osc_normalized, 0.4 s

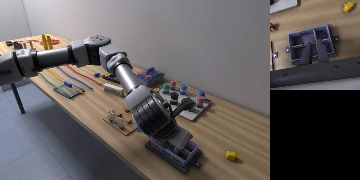R 488 -542 83, 63 -15 -76, -23 -97 0, 14. Base. Camera 67 -637 499, 74 44 -51, 52 -85 1

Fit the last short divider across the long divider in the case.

[0.061, 0.212, 0.070, 0.006, 0.008, -0.390, 0.56, 0.000, 0.000, 0.000]
